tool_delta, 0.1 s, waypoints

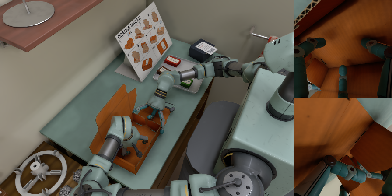R -3 930 613, -39 66 -64, -28 -75 -61, 142, tips 0 32 98, 86 48 135, -96 56 128. L -66 901 497, 14 95 27, -46 30 -84, 78, tips 0 48 146, 41 -23 147, -40 -24 147. Base. Camera 933, 0 76 64, 100 1 0

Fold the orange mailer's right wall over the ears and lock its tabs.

R504489510497502502500t500497504i499500500m499500500 L502506512505502500506t500508501i500501500m500500500 B500500500
